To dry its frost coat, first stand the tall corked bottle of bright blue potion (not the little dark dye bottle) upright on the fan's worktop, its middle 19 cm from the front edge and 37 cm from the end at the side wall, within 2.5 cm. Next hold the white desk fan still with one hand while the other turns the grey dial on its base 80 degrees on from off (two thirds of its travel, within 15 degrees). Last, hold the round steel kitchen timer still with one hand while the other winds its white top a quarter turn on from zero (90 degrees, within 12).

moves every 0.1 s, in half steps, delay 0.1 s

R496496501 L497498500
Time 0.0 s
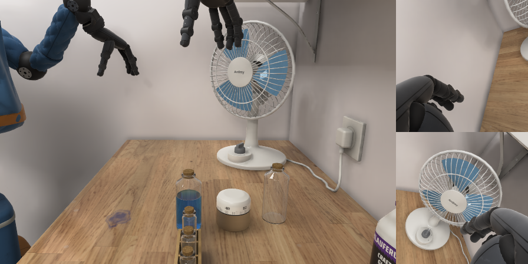C514 R504492409500600500571500570096t517487622i529606624m506607625r482607621e447404339 L437510486500600500429500430096t517513622i529394623m506393625r482393621e362506499

hold
L506500498503502498500
R497498500 L520504493505506494500
L535508487507510493500
L549512482510516490500
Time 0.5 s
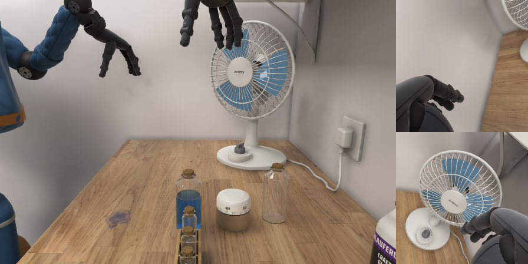C514 R504492409500600500571500570096t517487622i529606624m506607625r482607621e447404339 L440511486502600502427503431096t517513622i529394623m506393625r482393621e362506499

L561516478513520488500
L567522476517522485500
L572524470520526483500
L574526466522530482500
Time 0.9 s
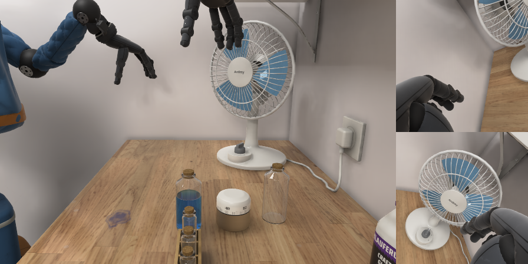C514 R504492409500600500571500570096t517487622i529606624m506607625r482607621e447404339 L453515482510599511419515443096t517513622i529394623m506393625r482393621e365504497

L572530463523534481500e515486494
L569532462523536481500e515486494
L563532462524536482500e516486491
L555534463524536485500e515488489
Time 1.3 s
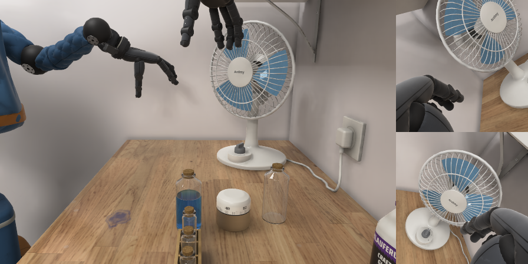C514 R504492409500600500571500570096t517487622i529606624m506607625r482607621e447404339 L470522474527594523411533468096t517513622i529394623m506393625r482393621e369501495

L547532466522536486500e512488489
L538530470521534488500e510488490
L528528475517530490500e510490490
L522522479514526492500e510492493
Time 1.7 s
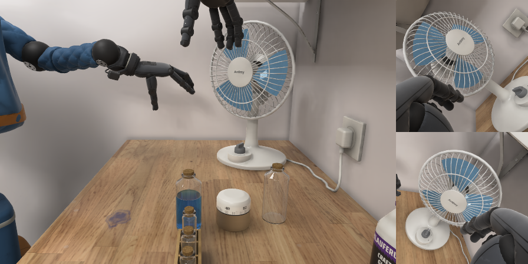C514 R504492409500600500571500570096t517487622i529606624m506607625r482607621e447404339 L482529467542586530410544498096t517513622i529394623m506393625r482393621e372498492

L514516485511522495500
L507512490509514496500
L501506494506508498500
hold
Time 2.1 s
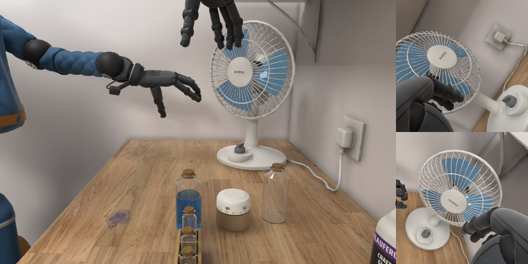C514 R504492409500600500571500570096t517487622i529606624m506607625r482607621e447404339 L487534464550581531413547517096t517513622i529394623m506393625r482393621e373497491

hold
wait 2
L496496501
L493494500
hold
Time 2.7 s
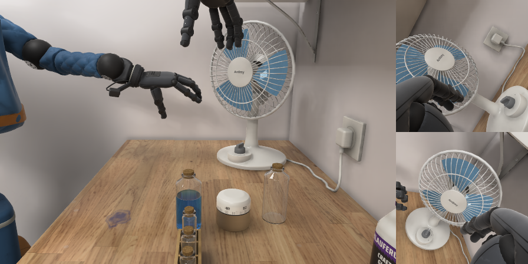C514 R504492409500600500571500570096t517487622i529606624m506607625r482607621e447404339 L487534463551581531414547518096t517513622i529394623m506393625r482393621e373497491

L496496501
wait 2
Lt504498501i500498499
Lt530479502i501494497m500493499r500498499
Lt555449492i502478487m500482496r499488495
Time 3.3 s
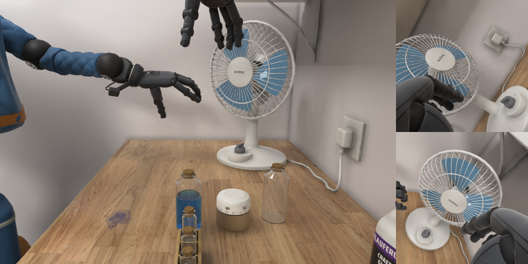C514 R504492409500600500571500570096t517487622i529606624m506607625r482607621e447404339 L486534463551581531414547518096t518512622i529394623m506393625r482393621e373497492

Lt555423472i503469480m500467487r498481491
Lt521413455i503470478m500469484r497469480
Lt487431460m500479487r498480486
Lt476461477i501494493m500487489r499489491
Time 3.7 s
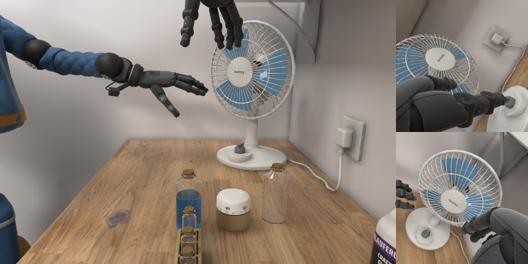C514 R504492409500600500571500570096t517487622i529606624m506607625r482607621e447404339 L486534463551581531414547518057t583437597i532366606m506361613r480372611e373497492

Lt483485492i500500499m500492492r499493493
Lm500495495r499495495
R494500499e504510495 L496500501t496498499i501495494r500496496
R496508501e505532484 L496508501e509496506
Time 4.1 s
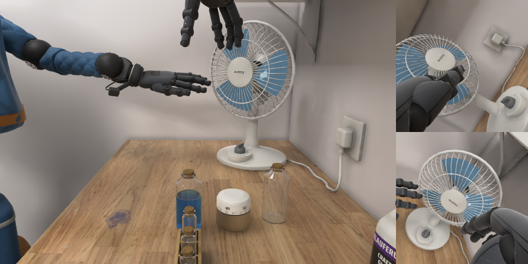C514 R504492409500600500571500570096t517487622i529606624m506607625r482607621e447404339 L486534463551581531414547518026t560398574i533364604m506348602r478357598e373497492

R497520500e507556475 L497520500t499499500e511504509
R497530500e506572474 L498530501e508524504
R496542501e508578477 L497542500e504540499
R496550501e510580483 L496550501i500501500e502546496
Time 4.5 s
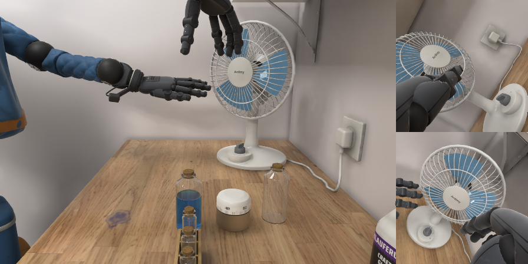C514 R504497409500600500571500570096t517487622i529606623m506607625r482607621e448414334 L486538463551581531414547518027t559397574i533360600m506347601r478356597e374500493

R496544501e508570487 L496546501e502546496
R496538501e504560492 L497538500i500497496e503542498
R496536501e504556495 L497534500e503540500
R496538501e504556495 L496536501e503542500
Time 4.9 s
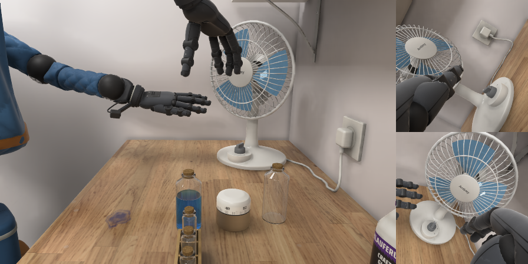C514 R504507409500600500571500570096t517487622i529606623m506607625r482607621e449429331 L486549463551581531414547518026t559397574i533362603m506347601r478356597e374510493

R497538500e505554496 L496538501e503542500
R497540500e505554496 L497540500e504542499
R496538501e503552498 L497538500e506542501
R496536501e503550498 L497536500e504542502
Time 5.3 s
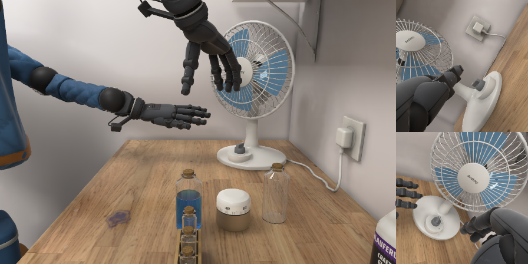C514 R504516409500600500571500570096t517487622i529606623m506607625r482607621e449440330 L486558463551581531414547518027t559397574i533360600m506347601r478356597e374519494

R497534500e503548498 L497534500e504540502
R497534500e503548498 L497534500e504540502
R496536501e503548498 L497536500e504542502
R496536501e502548499 L496536501e505542504
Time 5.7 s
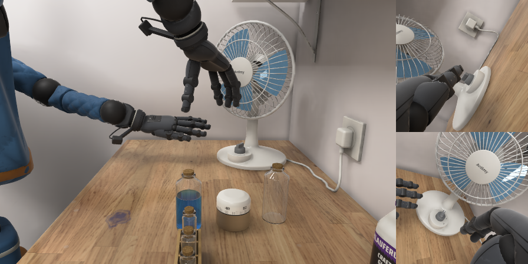C514 R504525409500600500571500570096t517487622i529606623m506607625r482607621e449450329 L486567463551581531414547518027t559397574i533360600m506347601r478356597e375529495

R497534500e502548499 L496532501e506542505
R496524498e498544497 L497524500e506540508
R494510499e498532497 L497512500e505524504
L497500500
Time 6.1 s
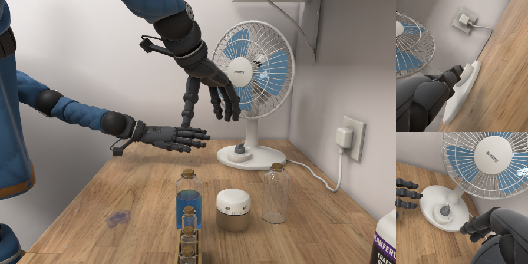C514 R504533409500600500571500570096t517487622i529606623m506607625r482607621e448460329 L486574463551581531414547518027t559397574i533360600m506347601r478356597e376538497

hold
hold
hold
hold
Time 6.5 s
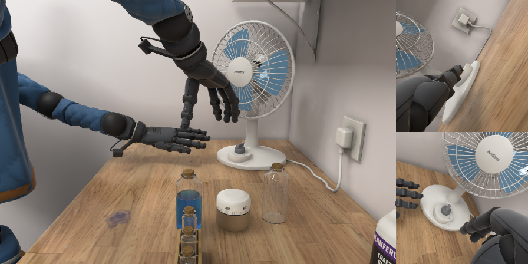C514 R504533409500600500571500570096t517487622i529606623m506607625r482607621e448461328 L486575463551580531414547518027t559397574i533360600m506347601r478356597e376539497

hold
Rr501494501
Rr503467498
Rr505439475
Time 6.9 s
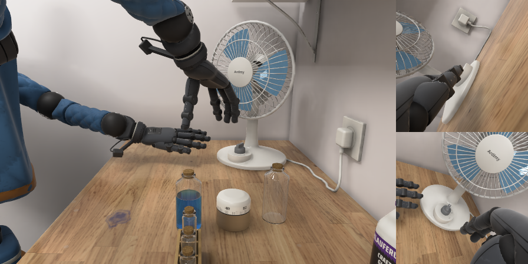C514 R504533409500600500571500570096t517487622i529606623m506607625r482602622e448461328 L486575463551581531414547518027t559397574i533360600m506347601r478356597e376539497

Rr504446454
Rr502471452
Rr500492474
Rr500498492
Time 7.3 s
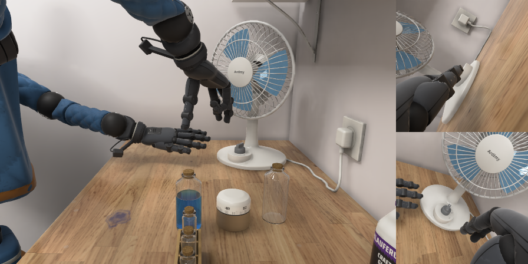C514 R504533409500600500571500570096t517487622i529606623m506607625r487541574e448461328 L486575463551581531414547518027t559397574i533360600m506347601r478356597e376539497

Rr500500495
R499500491498496501500t500505501i500496501m500495500
R506506474498490504500t500510502i499490501m500489500
R509510451499484508500t500514502i499489501m500488500
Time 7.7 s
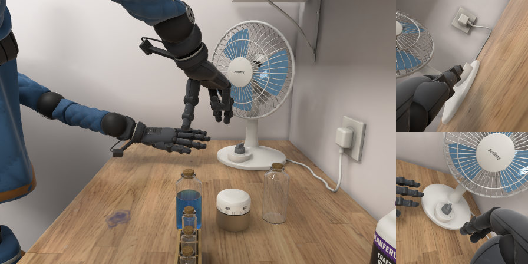C514 R504533408499600499570501572096t517489622i529603624m506604625r487540567e448461328 L486575463551581531414547518027t559397574i533360600m506347601r478356597e376539497

R508514430501476512500t500512501i499488500m500488500
R501514416504474509500t500507500i500496500m500495500
R490510411508476504500i500496500m500495500
R476504409509480499500t500497499m500498500
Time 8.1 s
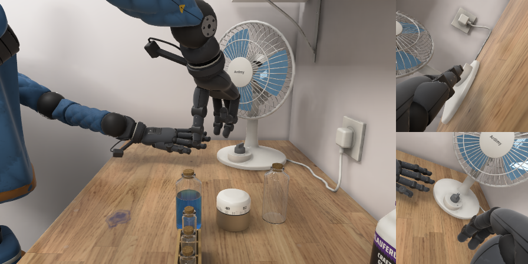C514 R506537392492600501557504582071t517504625i528591625m506592625r487540567e443465323 L487575463551581531414547518027t559397574i533360600m506347601r478356597e376539497

R461500412505486494500t500509501i499491500m500491499r500500498
R455498424502494489500t500502500i500499500m500499500r500500499
R459496443496500488500t500513500i500495500m500495500r500500499
R469494463493502490500t500497499i500504500m500503501r500500501
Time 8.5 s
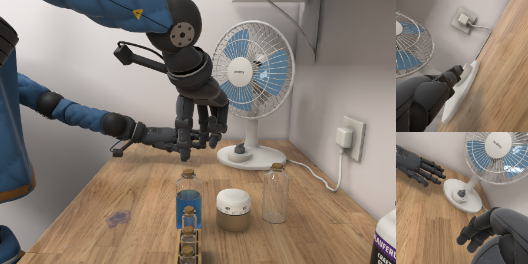C514 R498537375498600504550497586063t517507625i527586625m506586624r487540566e428467315 L486575463551581531414547518027t559397574i533360600m506347601r478356597e376539497

R484496485m500503500
R495498496
hold
hold
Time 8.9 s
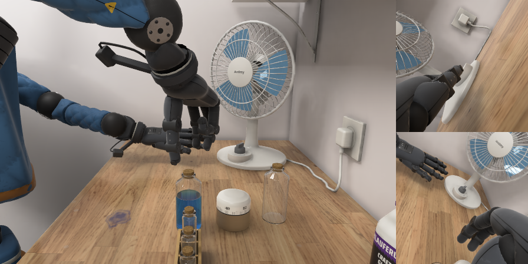C514 R496537371501600502551498586068t517505624i527589625m506589625r487540567e422465313 L486575463551581531414547518027t559397574i533360600m506347601r478356597e376539497

R496496501 L496496501
hold
R496494501
R493494500
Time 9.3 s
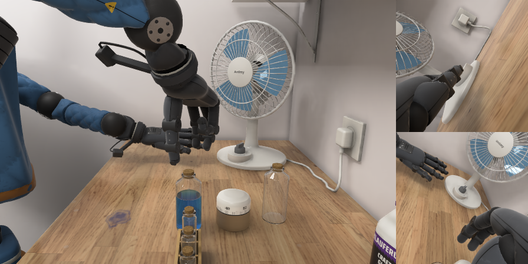C514 R496537371501600501551498586068t517505624i527589625m506589624r487540567e422465313 L486575463551581531414547518027t559397574i533360600m506347601r478356597e376539497

hold
hold
hold
R498536501t500503500i500497500m500497500
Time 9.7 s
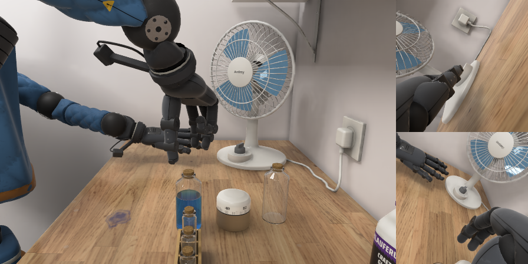C514 R495537371501600501551498586068t517505624i527589625m506589624r487540567e421464313 L486575463551581531414547518027t559397574i533360600m506347601r478356597e376539497

R500578503t500510500i500496500m500495500r500500499
R498594501t500501500i500499500m500498500r500499500
R497586500t500508500i500496500m500495500r500500499
R496550501t500497500i500499500m500501500r500500501
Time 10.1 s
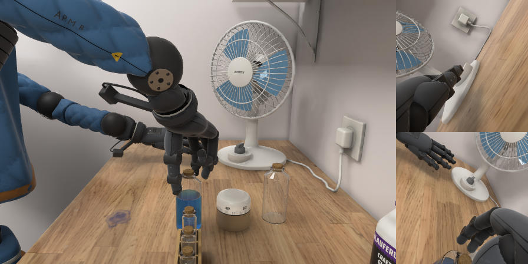C514 R495553371500600502551498586060t517509624i527586625m506586624r487540566e426469313 L486575463551581531414547518027t559397574i533360600m506347601r478356597e376539497

R496514501m500501500
Ri500501500
Ri500501500
Rt500502500i500498500m500497500
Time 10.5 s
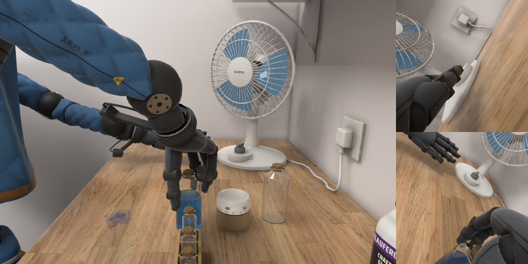C514 R495558372501600501551498586061t517508624i527585625m506586624r487540567e429471313 L486575463551581531414547518027t559397574i533360600m506347601r478356597e376539497

Rt500504500i500496500m500495500
Rm500495500
Rt500504500i500496500m500495500
Rt500504500i500495500m500495500
Ri500495500m500495500
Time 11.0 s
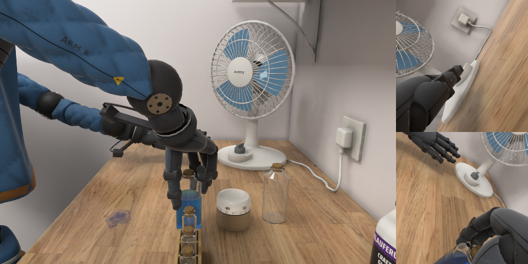C514 R495558372501600501551498586053t517512624i527581625m506581625r487540567e429471313 L486575463551581531414547518027t559397574i533360600m506347601r478356597e376539497

Rt500504500i500495500m500495500
Rt500504500i499495500m500495500
Rt500504500i499494500m500495500
Rt500504500i499494500m500501500
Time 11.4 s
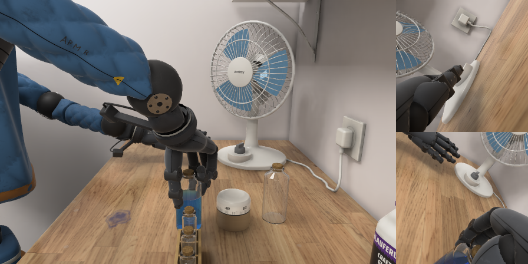C514 R495558372501600501551498586042t517516624i526575625m506575625r487540567e429471313 L486575463551581531414547518027t559397574i533360600m506347601r478356597e376539497

Rt500505499i500497499m500498499r500500499
Rt501516497i500494498m500493498r500500497
Rt501520496i499492498m500491498
Rt501518496i499491498m500492498r500500497
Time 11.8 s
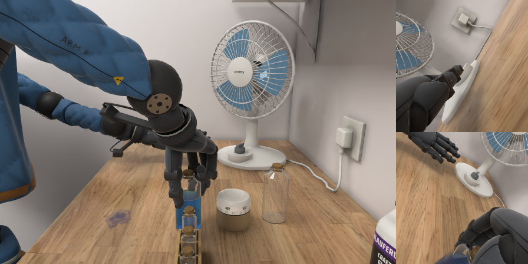C514 R495558371501600501551498586039t517518624i526573625m506573624r487540566e429471313 L486575463551581531414547518027t559397574i533360600m506347601r478356597e376539497

Rt502519496i499489498m500490497r500500497
Rt502519496r500500497
Rt502520496r500500497
Ri499489498r500500497
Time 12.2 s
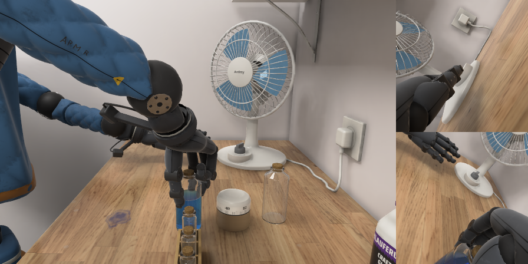C514 R495558371501600501551498586038t516519623i526573625m506573624r487540562e429471313 L486575463551581531414547518027t559397574i533360600m506347601r478356597e376539497

Rt502521496m500489497
R497492502t503522495i499488497r500501497
R493474515
R488456531500498500500t503523495e503470510
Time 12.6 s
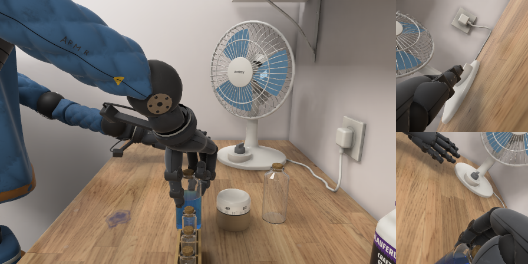C514 R495558372501600502551498586038t516518623i526572625m506572624r487541559e429471313 L486575463551581531414547518027t559397574i533360600m506347601r478356597e376539497

R478450558500496500500m500489497r500501499
R471456583500494500500t503526493i499487497m500488496
R469468597499494498500t503527493r500501499
R467482601500494500500
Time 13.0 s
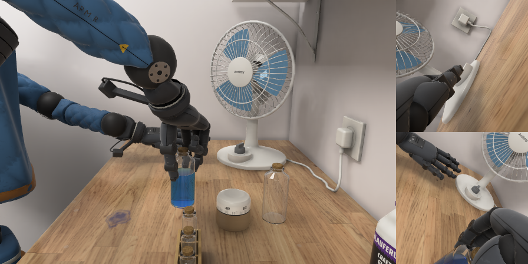C514 R492549383501600501548499588037t517518623i526572624m506572624r487542557e431463317 L486575463551581531414547518027t559397574i533360600m506347601r478356597e376539497

R465492602500492500500m500487496e561470550
R465498602502492499500e562488549
R465506599503494500500e564516538
R466512593503494500500e566560519
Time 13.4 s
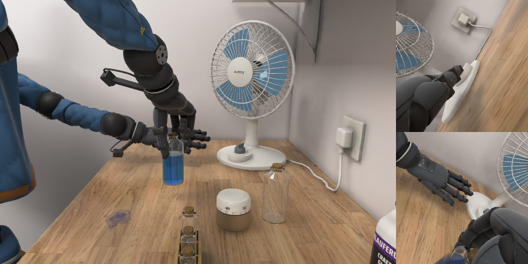C514 R485547405501600500543499590037t517519623i526572624m506572624r486543556e443456328 L486575463551581531414547518027t559397574i533360600m506347601r478356597e376539497

R470522585502494499500
R475534578502496499500
R481532553
R490522524
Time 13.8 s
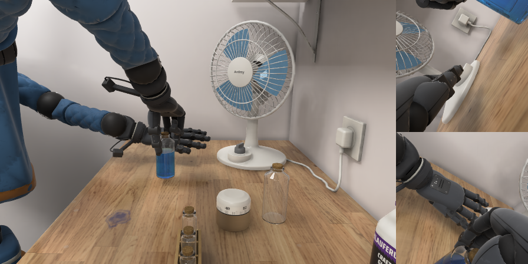C514 R479553424501600501539499592037t517519623i526572624m506572624r486543556e457475331 L486575463551581531414547518027t559397574i533360600m506347601r478356597e376539497

R493514507
R495510504502498499500
R496510501
hold
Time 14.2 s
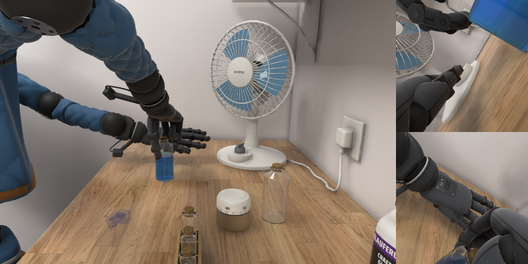C514 R478556428501600502539498592037t517519623i526572624m506572624r486543556e460483332 L486575463551580531414547518027t559397574i533360600m506347601r478356597e376539497

hold
hold
R496506498t502523495i499489498m500489497
R496504498t501510499i500495499m500495499
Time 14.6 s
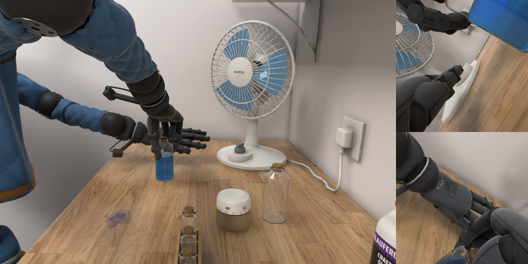C514 R478556428502600502538498592037t517519623i526572624m506572624r486543556e460483332 L486575463551581531414547518027t559397574i533360600m506347601r478356597e376539497

Rt500499500i500501500m500501500
R496504498t500499500i500501500
Rt500499500i500502500m500502500
R496498498t500499500i500502500m500502500
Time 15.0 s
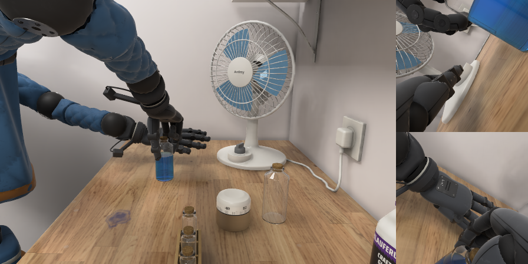C514 R478557428501600502539498592041t517516624i526573624m506574624r486543556e460483332 L486575463551581531414547518027t559397574i533360600m506347601r478356597e376539497

R494482499t500496500i500504500m500505500r500500501
R494466499t500491500i501511500m500511500r500499505
R496450501t500487500i501515500m500515500r500497506
R497440500r500498507
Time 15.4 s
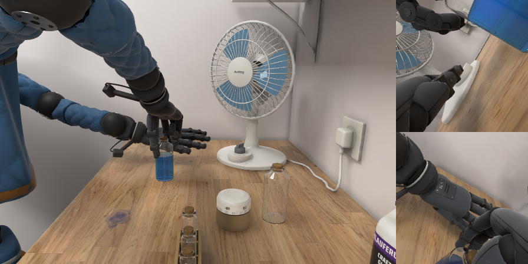C514 R478554428501600502539498592050t517512624i526579625m506580625r487542558e459480332 L486575463551581531414547518027t559397574i533360600m506347601r478356597e376539497

R497438500r500499505
R497440500r500500504
R497450500
R496462501
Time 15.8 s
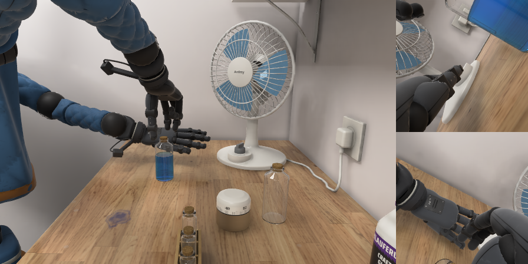C514 R478541428501600502538498592072t517502624i528590625m506591625r487540565e456473331 L486575463551581531414547518027t559397574i533360600m506347601r478356597e376539497

R496480501
R497492500
hold
hold
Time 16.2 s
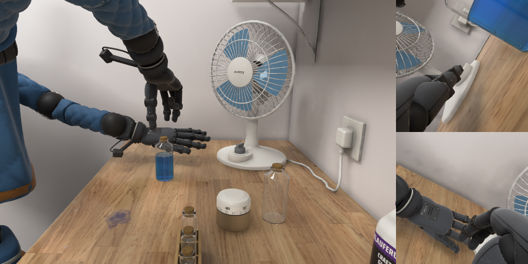C514 R478537428501600502538498592072t517502624i528590625m506591624r487540566e455470330 L486575463551581531414547518027t559397574i533360600m506347601r478356597e376539497

hold
hold
R497498500
hold
R497498500
R497498500
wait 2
Ri500501500m500499500
Rt500497500i500505501m500489498
Rt500491500i501510501m500469484
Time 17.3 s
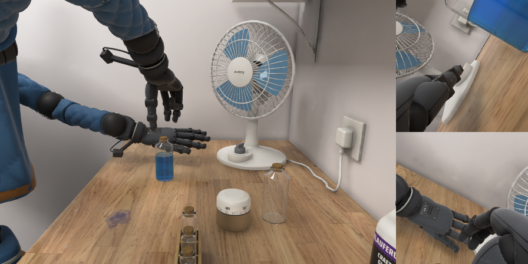C514 R478537428501600502538498592072t517502624i528591625m506590624r487540566e455470330 L486575463551581531414547518027t559397574i533360600m506347601r478356597e376539497

Rt500487499i501512499m500457462
Rt501489498i501509498m500468457
Rm500486470
Rt500498499i500503499
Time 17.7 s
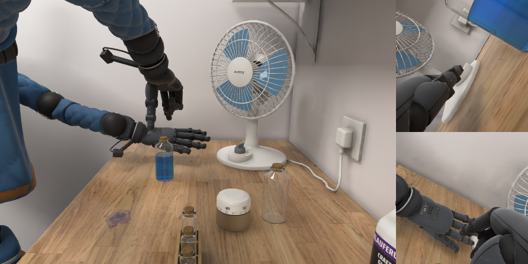C514 R478537428501600502538498592070t517488622i529603624m506546583r487540566e455470330 L486575463551581531414547518027t559397574i533360600m506347601r478356597e376539497

Rm500499495
hold
R508498504500502503500t500509502i500494501 L501498504497502502500
R528502512499506508500t500515502i499488501 L509500513492504506500e511480509
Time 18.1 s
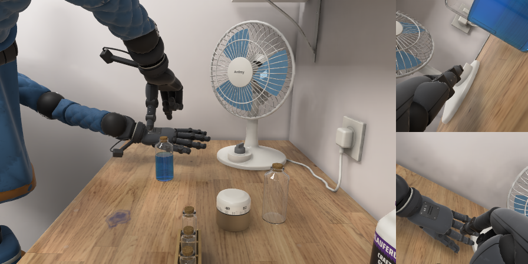C514 R478537428501600502539498592071t517487622i529605624m506544575r487540566e455470330 L486575463551581530414547518027t559397574i533360600m506347601r478356597e376539497

R551508515499510516500t500514502i499489501 L524498522487506512500e525458514
R569512517502514520500i499492499 L540496528483508517500e537442503
R577514514505516521500i499492499 L542490534480510517500e534442500
R578520505506518523500i499490499 L529480543475510513500e522450514
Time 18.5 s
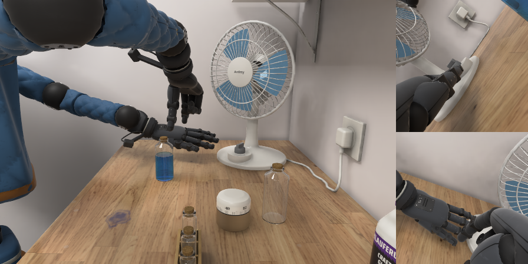C514 R491539431488599503546503589047t517503626i528590625m506544575r487540566e462486333 L493576468543588519410540518027t559397574i533360600m506347601r478356597e381531499

R578524503508516521500t500502498i499489500 L514484539477506506500e511466515
R578526503510516520500t500507499i500495500 L505508524487502502500e508488494
R577528501510516520500t500509499i500495500 L501524504e506504478
R576530499512516521500t500510500i500496500 L499514496500500500500
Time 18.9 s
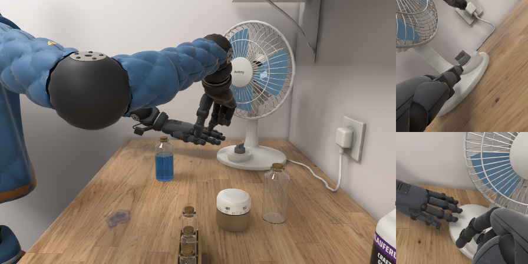C514 R508545432472595512556506583037t517508624i527580625m506544575r487540566e466510341 L497576474539592506409537517027t559397574i533360600m506347601r478356597e384524501

R574530501514516519500t500502500i500494499
R572532504515516517500t500498500i500499500 L494498502
R568530512515516517500t500502500 L494498502
R564528518516516518500t500504500
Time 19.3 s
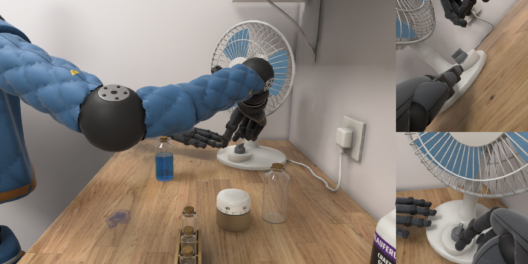C514 R524552434459588526564507576031t517512624i526575625m506544575r487540566e469520353 L497577474539592507409538517027t559397574i533360600m506347601r478356597e384525499

R562526524517516517500i500495500
R553522533516514515500t501513498i499486497m500500497r500501498
R541516537514510512500t500501500i500501500m500499500r500500501
R530508535509508509500m500500501r500500501
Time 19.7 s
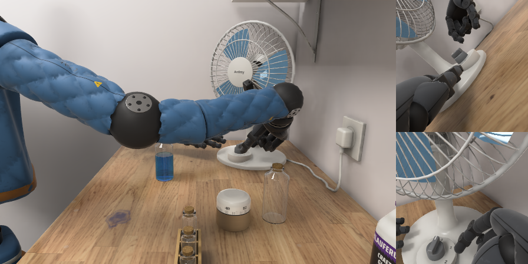C514 R537558440451577541570508571018t518521623i525567623m506544573r487541565e473524370 L497577474539592507409538517027t559397574i533360600m506347601r478356597e384525499

R520502528506508505500
hold
R497498502
hold
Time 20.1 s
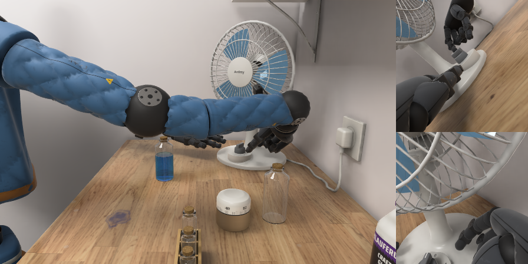C514 R541560445449573546573508568027t517517624i526576625m506544575r487540567e476523381 L497577474539592507409538517027t559397574i533360600m506347601r478356597e384525499

hold
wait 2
R494494499
hold
hold
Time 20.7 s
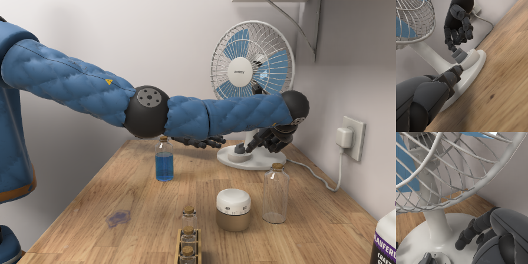C514 R541560445450573546573508568027t517517624i526576625m506544575r487540567e476523380 L497577474539592507409538517027t559397574i533360600m506347601r478356597e384525499

hold
R471502521500498500500 L496510501
R449508539 L494522499
R451508538 L495528496
